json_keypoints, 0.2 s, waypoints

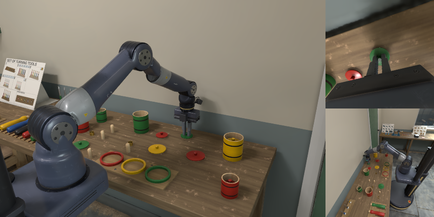R 651 -145 822, -1 1 -100, 0 -100 -1, 12. Base. Camera -388 -658 1432, 79 49 -38, 51 -86 -4
{"arm": {"points": [652.1, -146.0, 942.2, 651.1, -129.1, 822.4, 651.1, -160.6, 822.1]}, "base": [0.0, 0.0, 0.000]}

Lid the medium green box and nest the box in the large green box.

{"arm": {"points": [652.1, -144.7, 955.9, 651.2, -133.5, 836.0, 651.2, -153.5, 835.8]}, "base": [0.0, 0.1, 0.000]}
